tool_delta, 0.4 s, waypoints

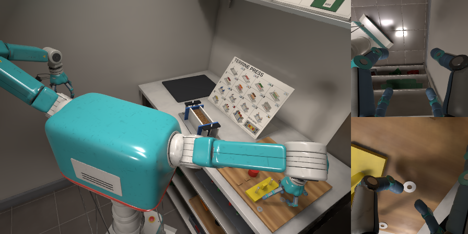R 517 799 493, 0 100 1, 13 1 -99, 28, tips 0 -21 111, 96 0 108, 0 21 111, -96 0 108. L -559 642 960, 0 100 0, -95 0 30, 89, tips 0 51 123, 51 0 123, 0 -51 123, -51 0 123. Base. Camera 831, 4 62 78, 100 -6 0

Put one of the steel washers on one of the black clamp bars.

R501500522499499500499t500500500i500500500m500500500r500500500 L500500500500500500501t500500500i501500500m500500500r500500500 B500500500
